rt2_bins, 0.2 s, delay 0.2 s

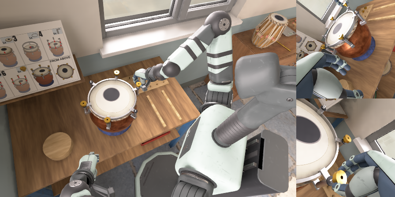R 438 -199 300, 2 1 -100, 92 -39 2, 19, tips 13 23 104, 20 56 105, 5 54 105, -8 36 47. L 397 242 322, -3 -1 -100, -51 86 0, 43, tips 13 -12 105, 20 -67 105, 5 -67 105, -8 -34 55. Base. Camera 246 316 1012, 13 -54 -83, -90 -42 13

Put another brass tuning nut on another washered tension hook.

0 128 128 126 128 128 128 241 128 128 128 128 128 128 128 128 128 128 128 128 128 128 128 128 128 128 119 128 128 128 128 128 128 128 128 128 128 128 128 128 128 128
